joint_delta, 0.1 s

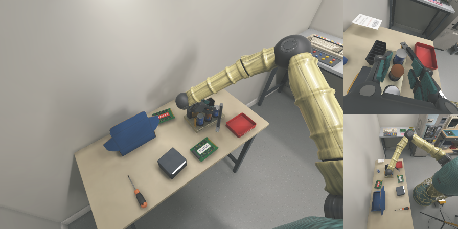R joints 116 34 38 98 86 95 154, 743 -401 153, -12 -73 -67, -99 17 0, 52. Torso joints 722. Base. Camera 290 169 970, 53 -35 -77, -63 -77 -9

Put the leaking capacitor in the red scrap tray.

R491503495498491490503500 B500500500
